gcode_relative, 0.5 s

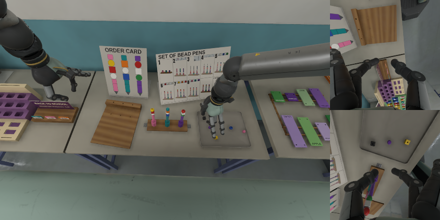R 468 -187 138, 0 5 -100, -91 -42 -2, 30, tips 0 -25 145, 23 102 129, 0 23 146, -23 103 129. L 446 377 334, 0 -1 -100, -95 30 0, 27, tips 0 23 144, 23 -100 131, 0 -22 146, -23 -102 129. Base. Head 2 59. Camera 123 4 765, 52 2 -86, 4 -100 0

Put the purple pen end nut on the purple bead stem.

T1 G91 G1 X3.1 Y-47.5 Z-70.4 A-2.2 B0.8 C16.7 S30.5
T2 G91 G1 X0.0 Y-0.8 Z0.2 A0.0 B0.0 C0.0 S27.3
